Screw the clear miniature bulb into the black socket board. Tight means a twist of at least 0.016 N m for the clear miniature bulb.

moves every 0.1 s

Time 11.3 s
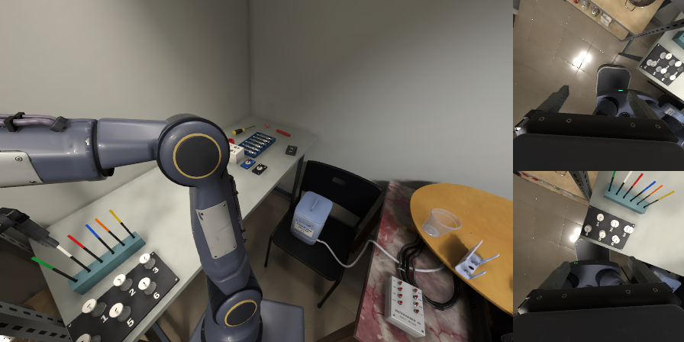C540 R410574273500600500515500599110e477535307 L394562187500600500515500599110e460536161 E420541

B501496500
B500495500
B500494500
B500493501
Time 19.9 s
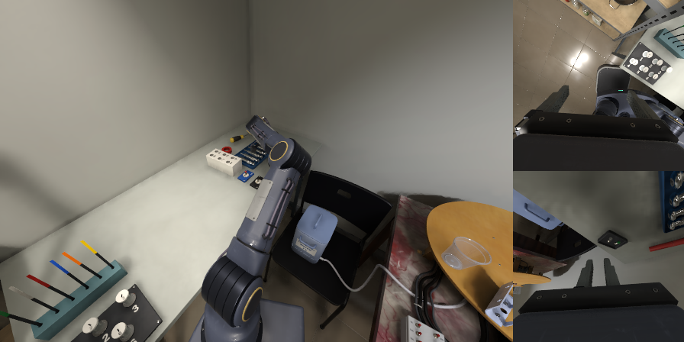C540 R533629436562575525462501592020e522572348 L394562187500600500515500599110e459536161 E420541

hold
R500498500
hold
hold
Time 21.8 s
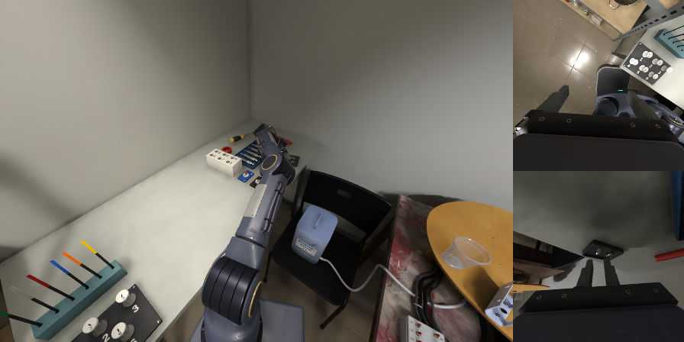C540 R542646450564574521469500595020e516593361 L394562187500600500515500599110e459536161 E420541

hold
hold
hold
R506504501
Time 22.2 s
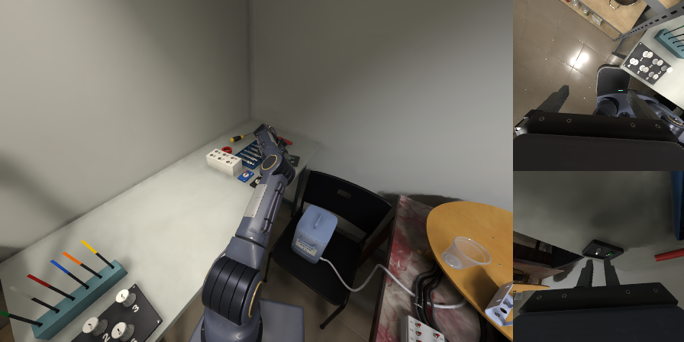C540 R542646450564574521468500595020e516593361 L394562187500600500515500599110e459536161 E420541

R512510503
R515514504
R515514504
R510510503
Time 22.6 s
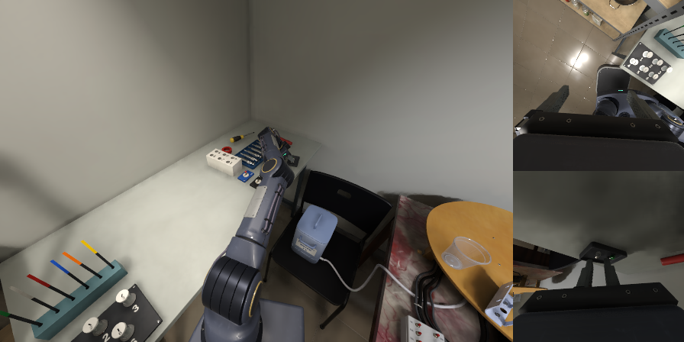C540 R547651452564574521469500595020e516599362 L394562187500600500515500599110e459536161 E420541

R505508501501500501500
R502507499
R501507499500500500500
R500503499
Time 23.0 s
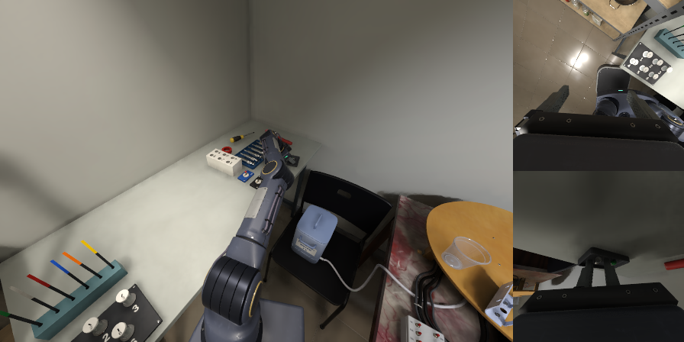C540 R549655453563575521469500595020e516601363 L394562187500600500515500599110e459536161 E420541

hold
R500499499
R500499499500500500496
R500499499
hold
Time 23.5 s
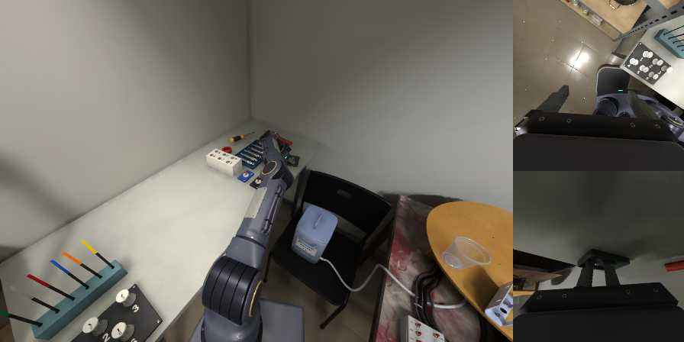C540 R549655453563574521469500595017e516601363 L394562187500600500515500599110e459536161 E420541

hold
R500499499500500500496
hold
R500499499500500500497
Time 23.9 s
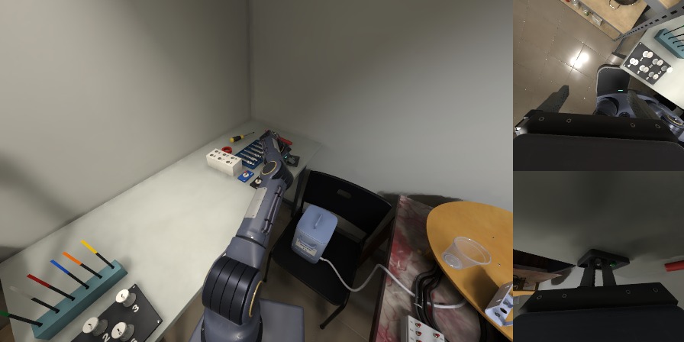C540 R549655453563574521469500595010e516601363 L394562187500600500515500599110e459536161 E420541

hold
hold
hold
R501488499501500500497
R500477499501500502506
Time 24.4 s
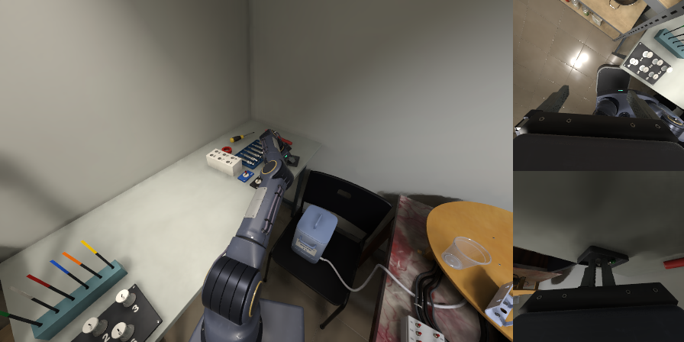C540 R549652453563574521468499595010e516600362 L394562187500600500515500599110e459536161 E420541

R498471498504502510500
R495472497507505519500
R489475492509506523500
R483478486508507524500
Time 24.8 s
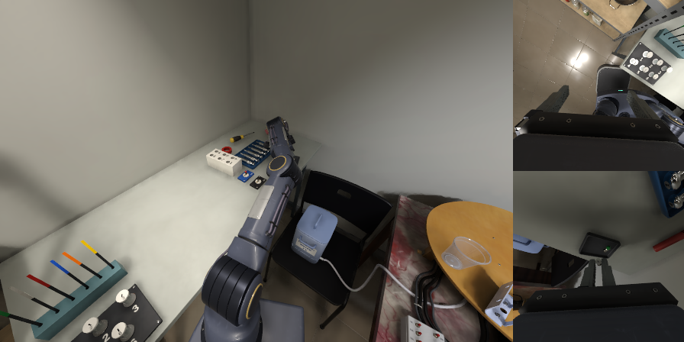C540 R546642451546585525476485596011e521592358 L394562187500600500515500599110e459536161 E420541

R479481482506507524500
R477483481505507524500
R475487479504508525500
R474489478503508525500
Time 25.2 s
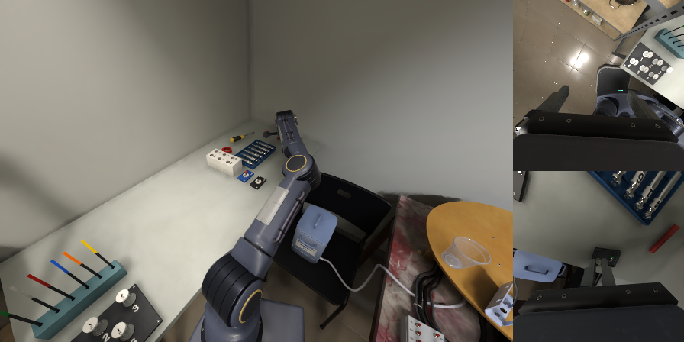C540 R535635442513595528497472596010e532584349 L394562187500600500515500599110e459536161 E420541

R473492477502508525500
R473493477501508525500
R473495476500508526500
R472496475498507526500
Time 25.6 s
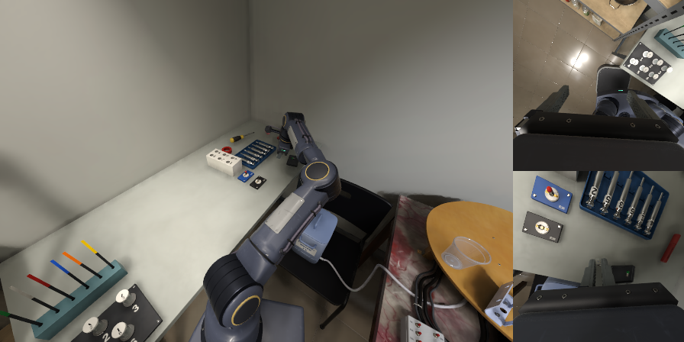C540 R524632433481594529519474595010e543582339 L394562187500600500515500599110e459536161 E420541

R473497475497507525500
R472498475496507526500
R473499475495507526500
R473499476494506525500
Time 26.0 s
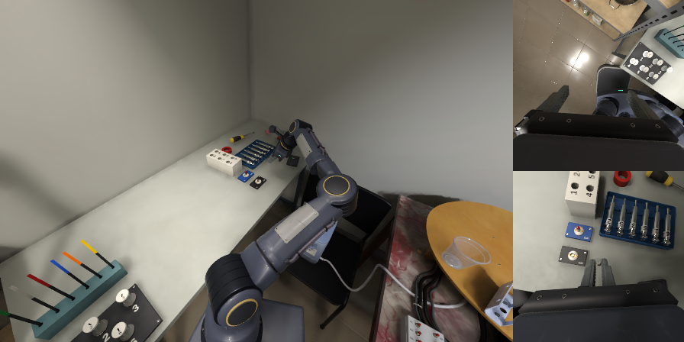C540 R513631423455585527534488593010e552586330 L394562187500600500515500599110e459536161 E420541

R474500475493505524500
R476501477493505522500
R485501485495503515500
R494500494
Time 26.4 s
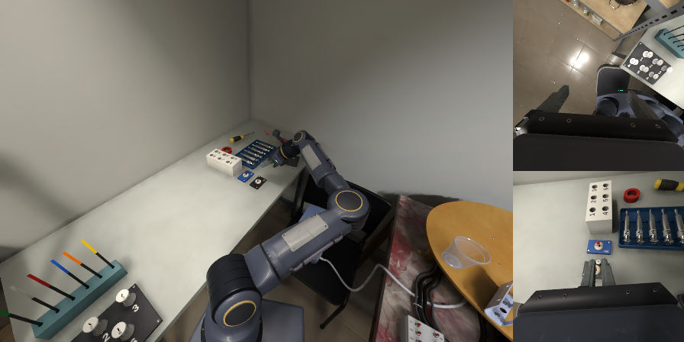C540 R504631414432570523541509591010e559594324 L394562187500600500515500599110e459536161 E420541

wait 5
R500500499
hold
hold
hold
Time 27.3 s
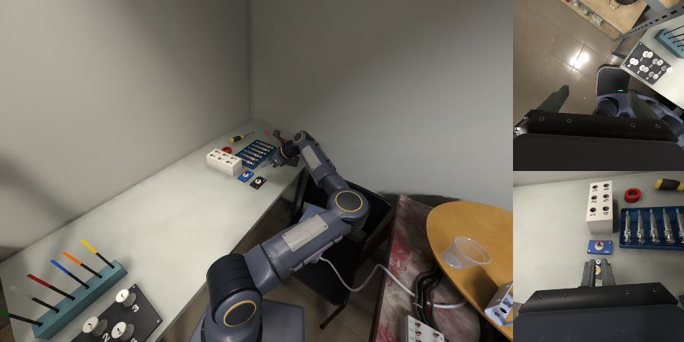C540 R504631414432570523541509591010e559594324 L394562187500600500515500599110e459536161 E420541

R496512495
R492525490
R492529489
R493527490
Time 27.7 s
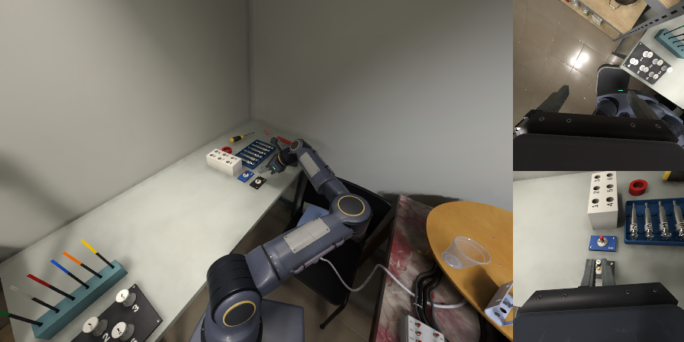C540 R502640412432570523541509591010e561598322 L394562187500600500515500599110e459536161 E420541

R495522494
R498515497
R500508499
hold
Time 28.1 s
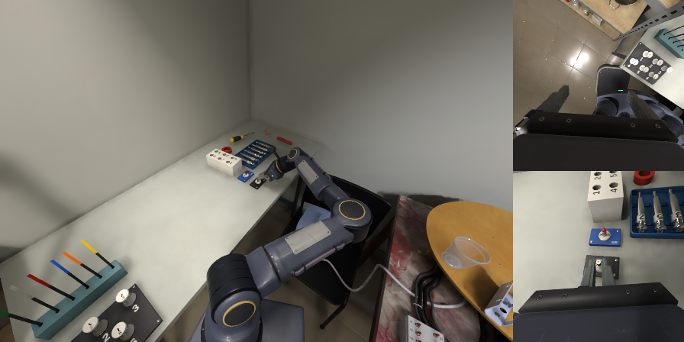C540 R500647410432570523541509591010e562601321 L394562187500600500515500599110e459536161 E420541

hold
hold
R499501500
R498502500
R498502500
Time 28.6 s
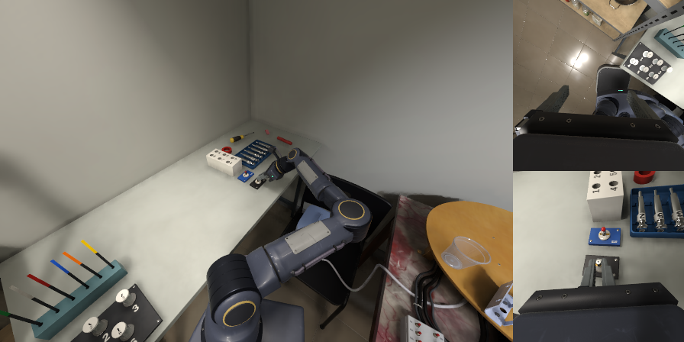C540 R500648410432570523541509591010e562601322 L394562187500600500515500599110e459536161 E420541

R499502499
R500502499
hold
R500501500
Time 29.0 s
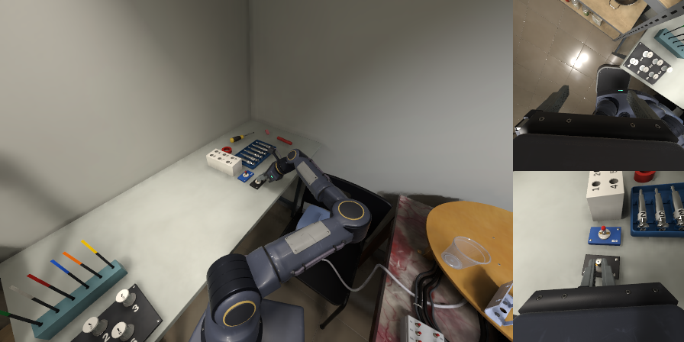C540 R500649410432570523541509591010e562602322 L394562187500600500515500599110e459536161 E420541

hold
hold
R500499499
hold
hold
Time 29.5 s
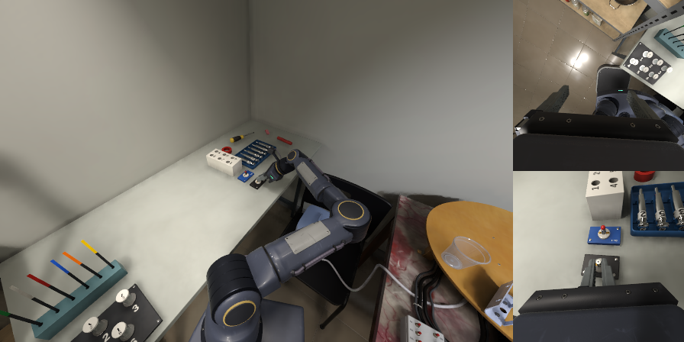C540 R500650410432570523541509591010e562602322 L394562187500600500515500599110e459536161 E420541

R500499499500500500510
hold
hold
hold
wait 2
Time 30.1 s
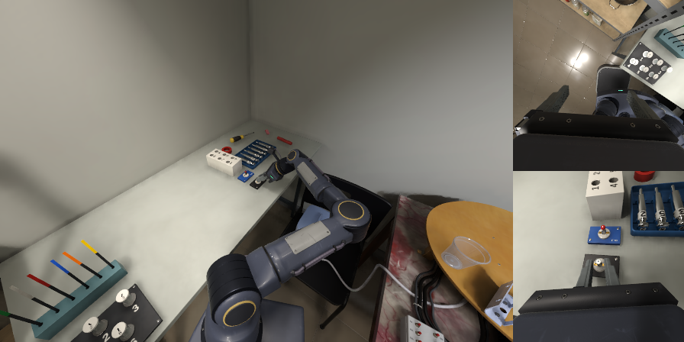C540 R500650410432570523541509591020e562602322 L394562187500600500515500599110e459536161 E420541

R499499499500498496500
R500498499498495489500
R500498500497493484500
R500498500497493483500
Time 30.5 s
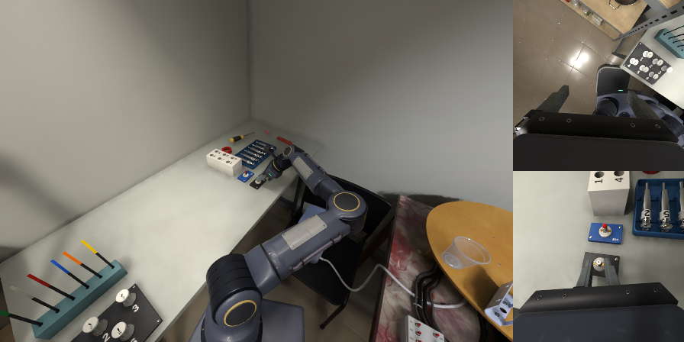C540 R500649410439577519537507593020e558596326 L394562187500600500515500599110e459536161 E420541

R499498499497492483500
R500498499497492482500
R500498500497492482500
R499498500497492482500
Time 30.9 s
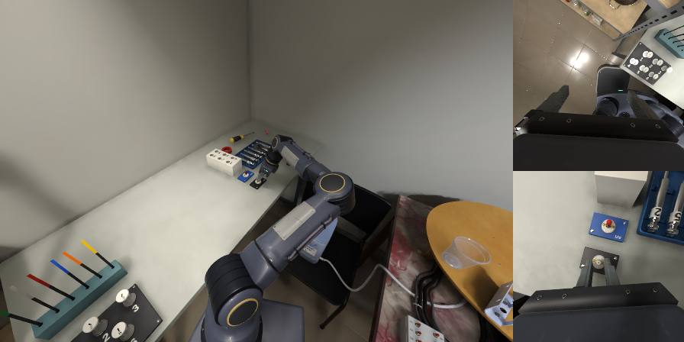C540 R500649410463592509525501597020e550586333 L394562187500600500515500599110e459536161 E420541

R499499499497492483500
R500499499497492482500
R500499499497492482500
R499498499497493483500
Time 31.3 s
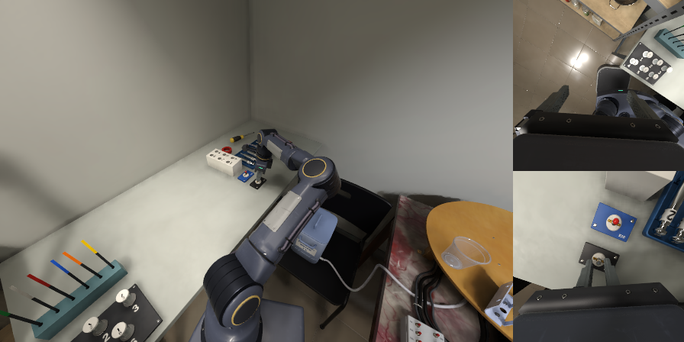C540 R500649410484599502515500599020e540579339 L394562187500600500515500599110e459536161 E420541

R499498499498495487500
R500499500499497493500
hold
hold
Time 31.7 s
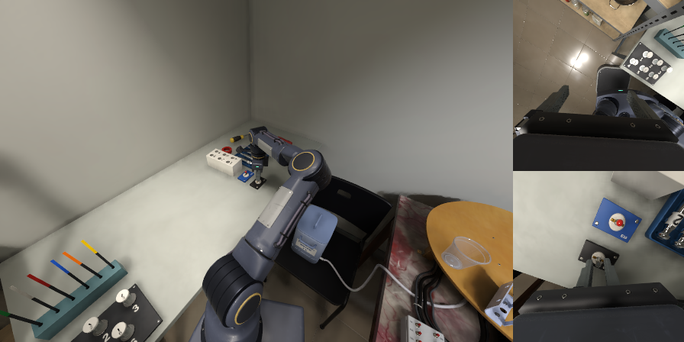C540 R500649411500600499508501600020e535577342 L394562187500600500515500599110e459536161 E420541

hold
hold
R500499498500500500497
hold
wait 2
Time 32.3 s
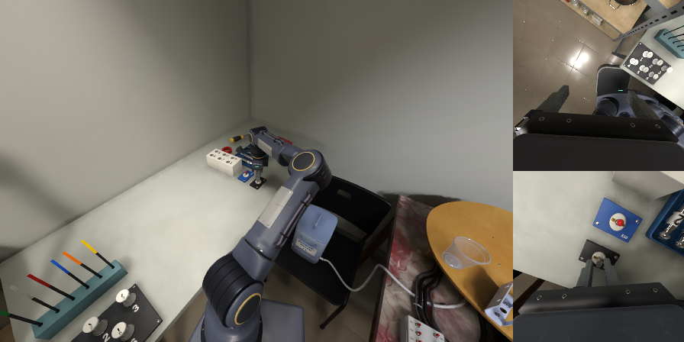C540 R500649410500600499508501600020e535576342 L394562187500600500515500599110e459536161 E420541

hold
R500499499500500500497
hold
R500499499501500500497
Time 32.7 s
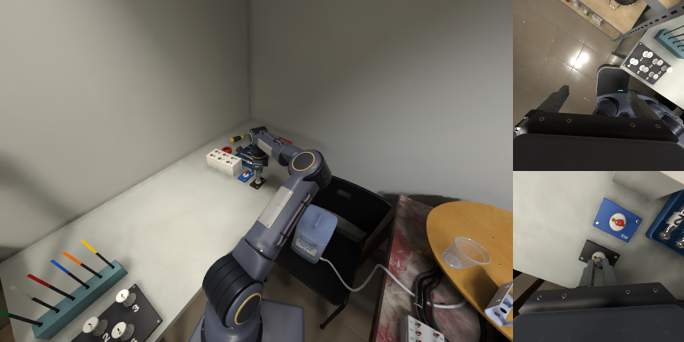C540 R500649410500600499508501600014e535577342 L394562187500600500515500599110e459536161 E420541

hold
R501499499500500500497
hold
hold
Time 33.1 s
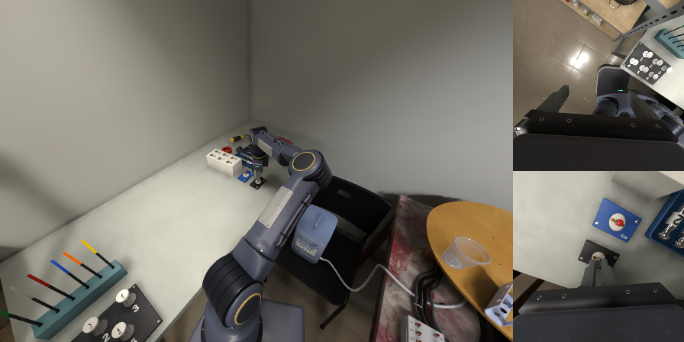C540 R500649411500600500508500600010e535576342 L394562187500600500515500599110e459536161 E420541

R500499499500501500500
R500500499500506500500
R500500499500513500500
R500500499500529500500
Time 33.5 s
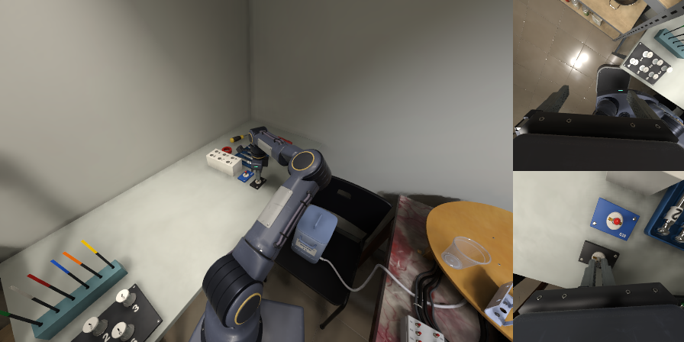C540 R500649411500600500518500598010e535576342 L394562187500600500515500599110e459536161 E420541

R500500499500544500500
R501500498500552500500
R500500498500553500500
R500500498499553500500
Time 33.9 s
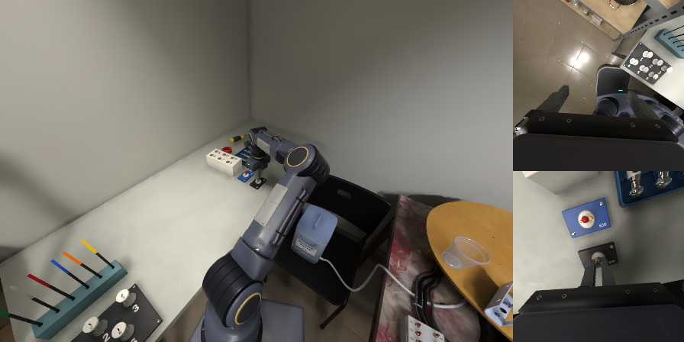C540 R500649411500600500578500562010e531571341 L394562187500600500515500599110e459536161 E420541

R500500499499553500500
R500500499500554500500
R500500498500553500500
R500500498500553500500
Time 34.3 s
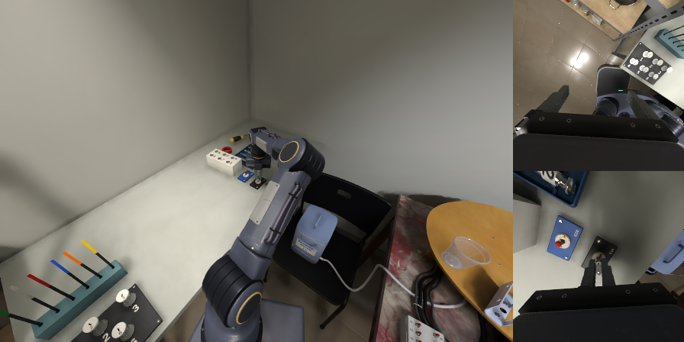C540 R500649411500600500599500487010e527567341 L394562187500600500515500599110e459536161 E420541

R500500499500552500500
R500500498499554500500
R500500498499552500500
R500500499500553500500
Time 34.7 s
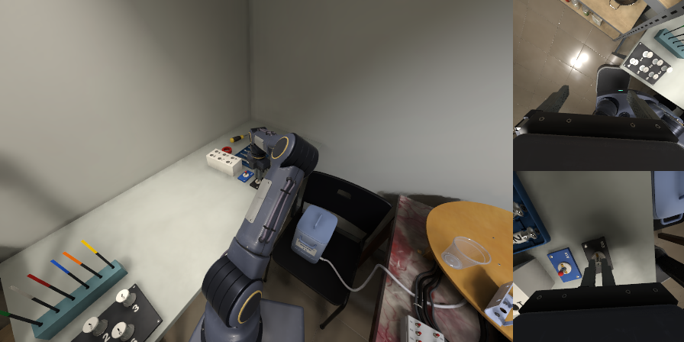C540 R500649411500600499560500420010e522563341 L394562187500600500515500599110e459536161 E420541

R500499499500552500500
R500499499500554500500
R500499499500553500500e494496500
R500499499500553500500e501500500
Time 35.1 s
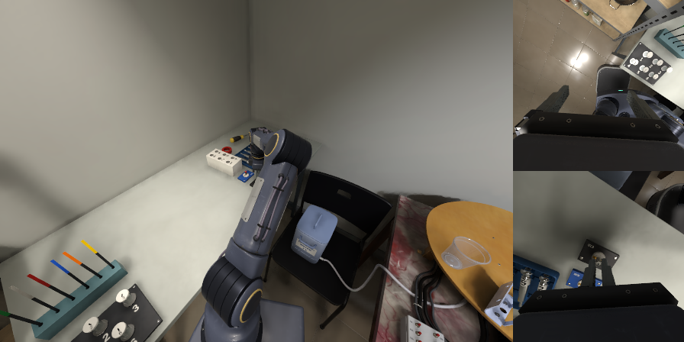C540 R500649411500600499485499401010e518561341 L394562187500600500515500599110e459536161 E420541

R500499499500549500508
R500499499500532500500
hold
hold
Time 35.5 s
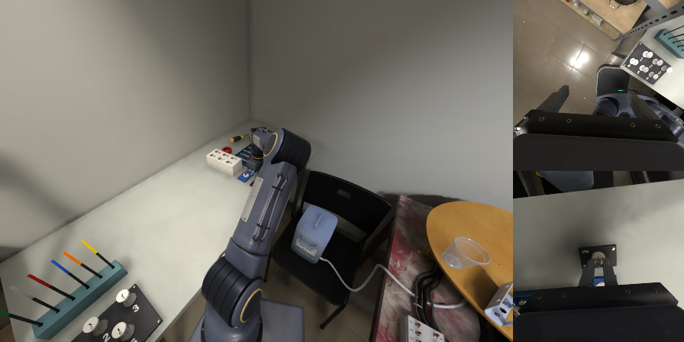C540 R500649411500600499442499419018e518561341 L394562187500600500515500599110e459536161 E420541

R501499499500496500500
R501499499501477500500
R500500499501457500500
R500500499500447500500
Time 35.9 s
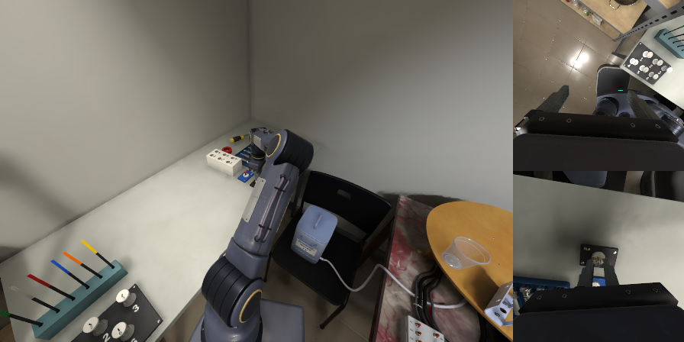C540 R500649411500600500471500404018e520562341 L394562187500600500515500599110e459536161 E420541

R500499499500445500500
R500499499500446500500
R500499499500445500500
R501499499500445500500
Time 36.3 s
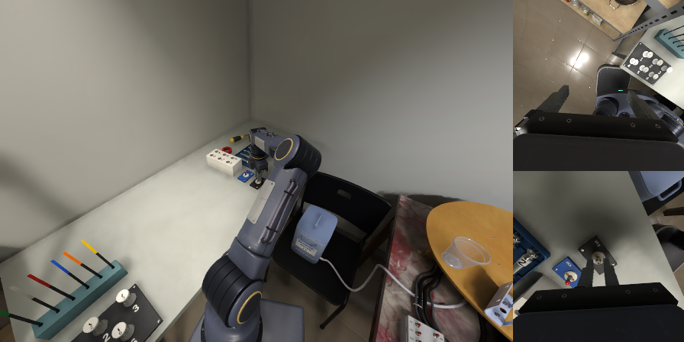C540 R500649410500600500550500413018e525566341 L394562187500600500515500599110e459536161 E420541

R501499499500445500500
R500499499500445500500
R500499499500446500500
R500499499500445500500
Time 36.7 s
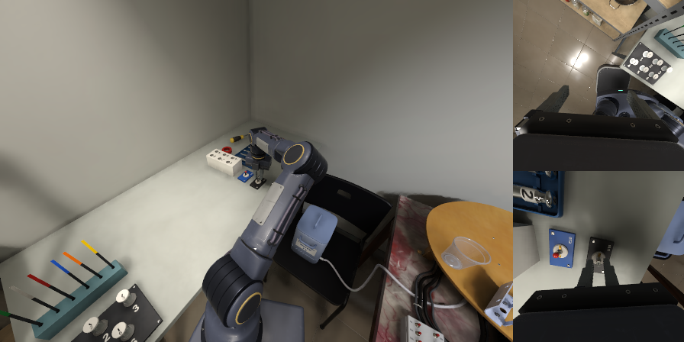C540 R500649410500600500595500468018e530570341 L394562187500600500515500599110e459536161 E420541

R500500499500446500500
R500500499500445500500
R500499499500444500500
R500499499500445500500
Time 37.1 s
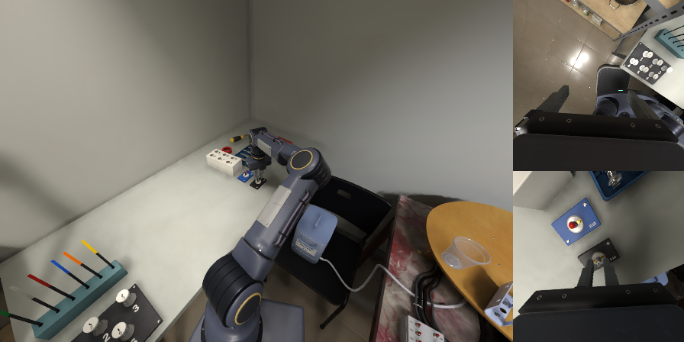C540 R500649411500600500583500556018e535576342 L394562187500600500515500599110e459536161 E420541

R500499499500445500500
R500499499500447500500
R500499499500445500500
R500499499501445500500
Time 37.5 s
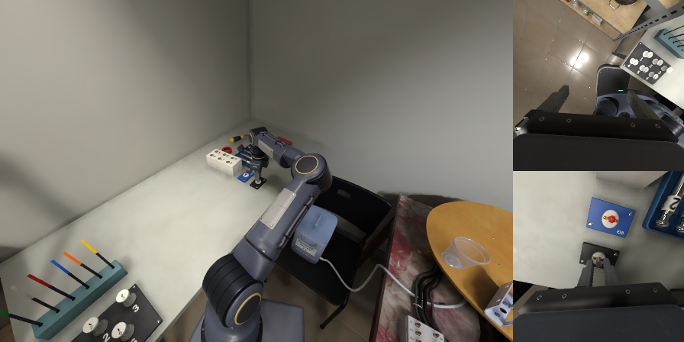C540 R500649411500600499516501599018e537581343 L394562187500600500515500599110e459536161 E420541

R500500499501445501500
R500499499500445500500
R501499499500445500500
R500499499500446500500
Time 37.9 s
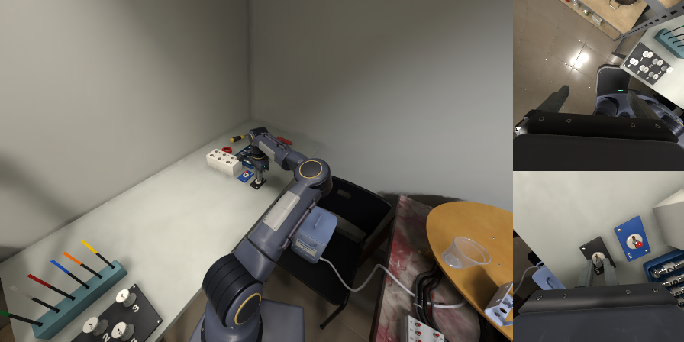C540 R500649411500600499439500579018e540585343 L394562187500600500515500599110e459536161 E420541

R501500499500445500500
R499499499501446500500e505514502
R500499499501449500500
R500499499500467500500
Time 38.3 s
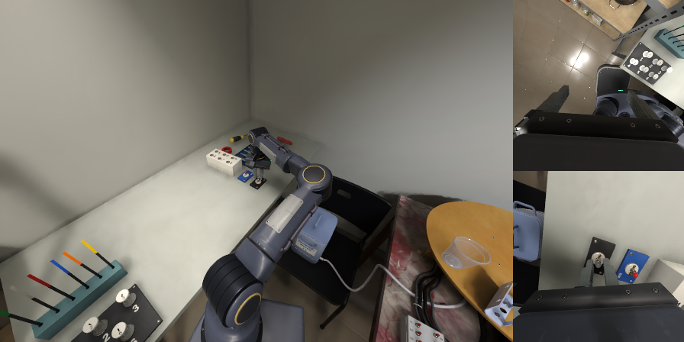C540 R500649410500600500402500519018e542590344 L394562187500600500515500599110e459536161 E420541

hold
hold
R500499499500500500497
hold
hold
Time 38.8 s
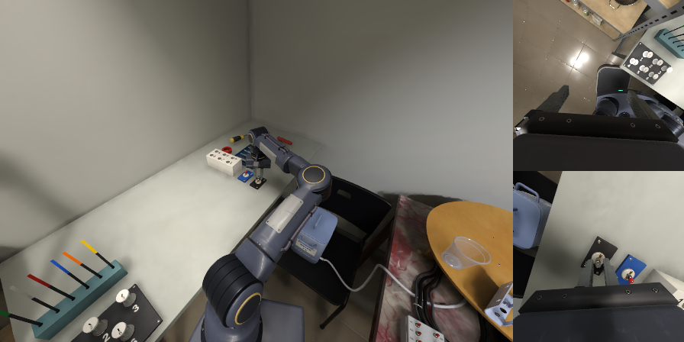C540 R500649410500600499400500500018e542591345 L394562187500600500515500599110e459536161 E420541

hold
R500499499501500500497
hold
R501499499500500500497
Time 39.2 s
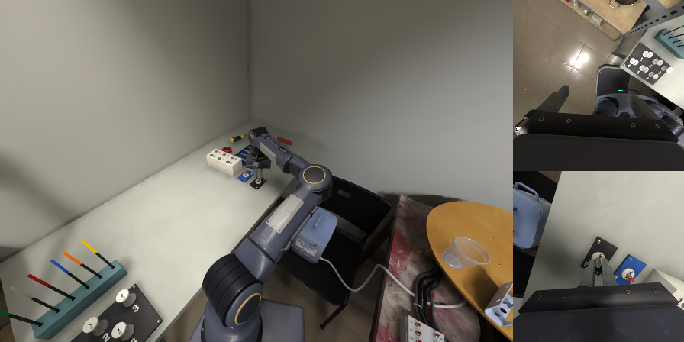C540 R500649410500600500400500500011e542591344 L394562187500600500515500599110e459536161 E420541

hold
hold
hold
R500499499500523500500
R500499499500546500500
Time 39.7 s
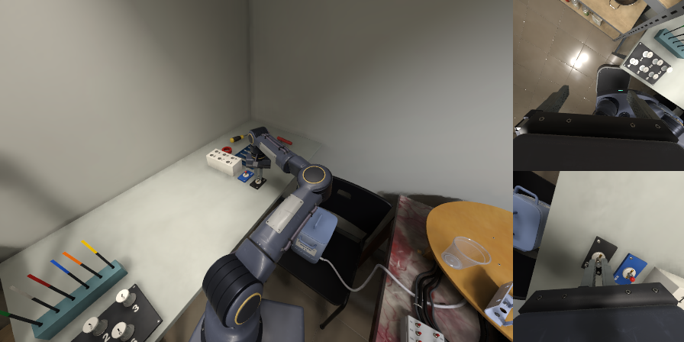C540 R500649410500600500401500513011e541590344 L394562187500600500515500599110e459536161 E420541

R500499499500555500500
R500499499500555500500
R500499499500555500500
R500499499500555500500
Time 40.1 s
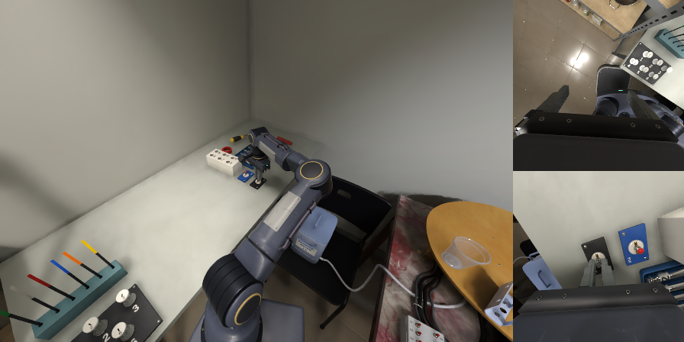C540 R500649411500600500442500582011e540585343 L394562187500600500515500599110e459536161 E420541

R501499499500554500500e496492499
R501499499500555500500
R501499499499555500500
R500499499499555500500
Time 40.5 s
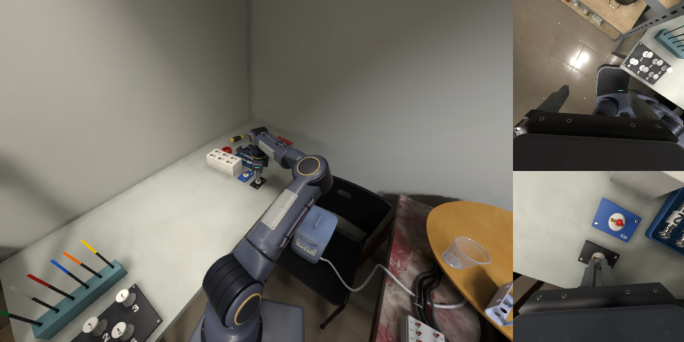C540 R500649411499600500510500599011e538580343 L394562187500600500515500599110e459536161 E420541

R500499498500554500500
R500499498500555500500
R501499498499555500500
R500499498499554500500
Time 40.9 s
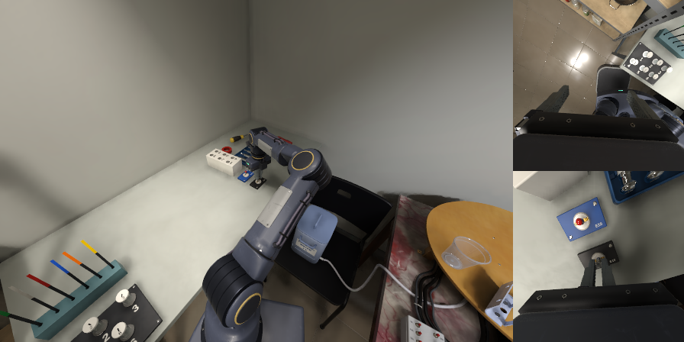C540 R500649411499600500585501553011e534575342 L394562187500600500515500599110e459536161 E420541

R500499498499555500500
R500499498500554500500
R500499498500555500500
R500499498499555500500
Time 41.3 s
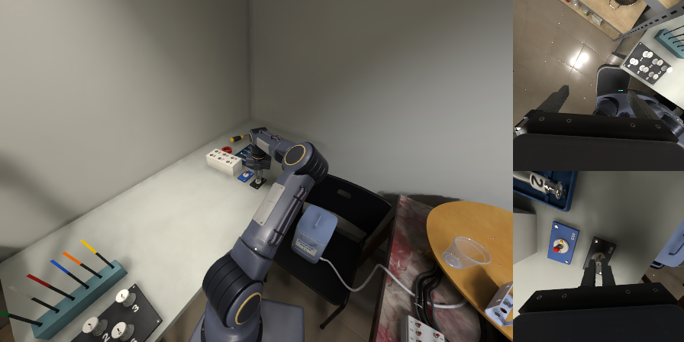C540 R500649411499600500599501484010e530570341 L394562187500600500515500599110e459536161 E420541

R500499499499555500500
R500499499500555500500
R500499498500554500500
R500499498500554500500
